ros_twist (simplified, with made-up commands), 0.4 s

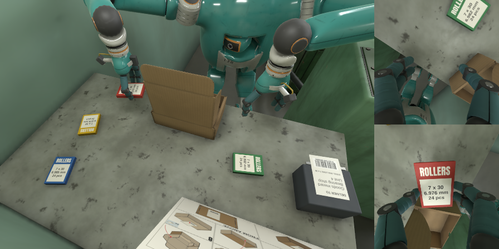R 442 -399 920, 0 -1 -100, -100 -8 0, 62, tips 0 -41 145, 12 38 146, -12 38 146. L 500 45 919, 1 0 -100, 38 -92 1, 90, tips 0 54 146, 12 -53 147, -12 -53 147. Base. Camera 905 -117 1378, -57 -12 -81, -13 99 -5

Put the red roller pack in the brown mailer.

right_twist: {linear: {x: -0.158, y: 0.173, z: 0.001}, angular: {x: -0.01, y: 0.00, z: -0.65}}
right_gripper: {position: 0.047}
right_thumb: {thumb_x: 0.000, thumb_y: 0.000, thumb_z: 0.000}
right_index: {index_x: 0.000, index_y: 0.000, index_z: 0.000}
right_middle: {middle_x: 0.000, middle_y: 0.000, middle_z: 0.000}
left_twist: {linear: {x: 0.000, y: 0.000, z: 0.000}, angular: {x: 0.00, y: 0.00, z: 0.00}}
left_gripper: {position: 0.090}
left_thumb: {thumb_x: 0.000, thumb_y: 0.000, thumb_z: 0.000}
left_index: {index_x: 0.000, index_y: 0.000, index_z: 0.000}
left_middle: {middle_x: 0.000, middle_y: 0.000, middle_z: 0.000}
cmd_vel: {linear: {x: 0.000, y: 0.000}, angular: {z: 0.000}}
